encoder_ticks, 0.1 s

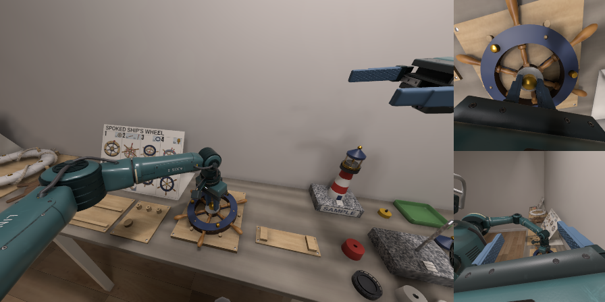R joints 50 47 13 107 -54 86 -25, 373 -246 486, 19 98 -7, 97 -18 13, 110. L joints 84 15 -97 75 -93 80 -159, 514 43 45, 0 0 -100, 63 77 0, 28. Torso joints 373. Base. Camera 119 -2 517, 86 -2 -51, -2 -100 0
2618,2579,2192,3271,1432,3026,1762,110,3002,2220,947,2902,984,2964,240,28,373,0,0,2048

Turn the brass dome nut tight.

2618,2579,2192,3271,1432,3026,1762,110,3002,2220,947,2902,984,2964,240,43,373,0,0,2048
